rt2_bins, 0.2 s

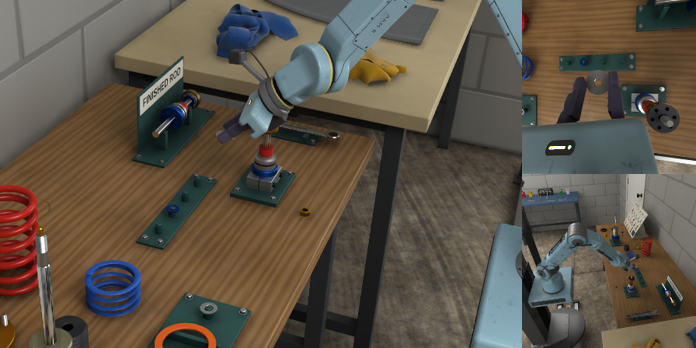R 656 -41 152, 74 12 -67, 16 -99 0, 33. Camera 197 1211 860, 26 -82 -51, -94 -33 6

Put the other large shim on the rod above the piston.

0 113 96 139 128 128 131 253
